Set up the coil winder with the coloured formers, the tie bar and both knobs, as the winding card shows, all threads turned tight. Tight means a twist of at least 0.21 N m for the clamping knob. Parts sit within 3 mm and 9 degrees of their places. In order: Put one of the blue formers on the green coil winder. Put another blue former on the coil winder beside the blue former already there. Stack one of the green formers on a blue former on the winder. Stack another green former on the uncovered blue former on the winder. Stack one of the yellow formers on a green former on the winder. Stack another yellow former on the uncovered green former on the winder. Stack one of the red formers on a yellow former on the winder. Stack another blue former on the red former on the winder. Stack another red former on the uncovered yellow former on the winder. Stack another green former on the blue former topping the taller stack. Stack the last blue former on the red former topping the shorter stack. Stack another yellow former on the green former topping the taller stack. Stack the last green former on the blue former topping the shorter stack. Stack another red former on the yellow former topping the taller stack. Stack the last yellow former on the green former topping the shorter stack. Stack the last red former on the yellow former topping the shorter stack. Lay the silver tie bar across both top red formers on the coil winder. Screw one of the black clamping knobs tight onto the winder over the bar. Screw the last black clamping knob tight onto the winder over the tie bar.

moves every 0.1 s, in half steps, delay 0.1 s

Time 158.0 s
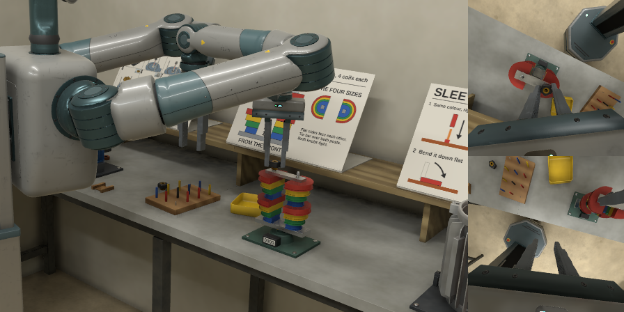C517 R480614639500600500585500447043e539548579 L533626648500600500402500520030e463552697

L495500504500656500500
L495500504500656500500e504522505
L495500504500656500500
L495500504500656500500
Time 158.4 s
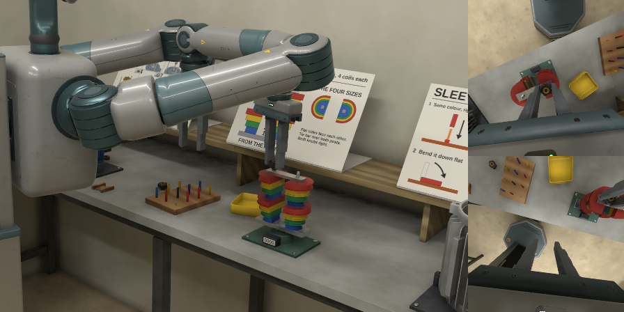C517 R480614639500600500585500447043e539548579 L532626648500600500448500585030e463555699

L495500504500656500500e506524501
L496500502500656500500
L496500502500656500500
L496500502500658500500e506520499
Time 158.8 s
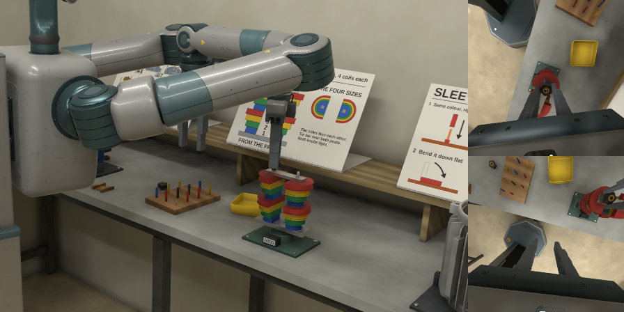C517 R480614639500600500585500447043e539548579 L532626648500600500527500596030e464558700

L498500503500658500500
L498500503500658500500
L498500503500656500500e504516498
L496500502500656500500
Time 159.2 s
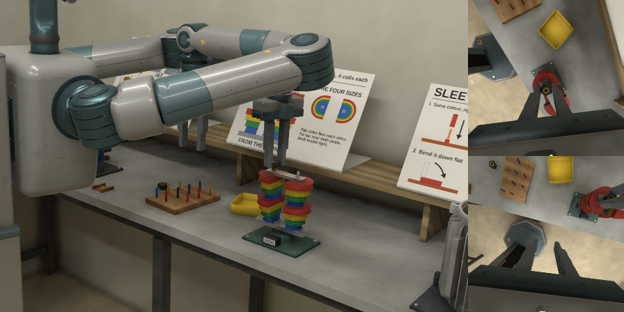C517 R480614639500600500585500447043e539548579 L532626649500600500590500545030e464561700

L497500501500656500500
L497500501500656500500e506514494
L497500501500656500500
L497500501500656500500
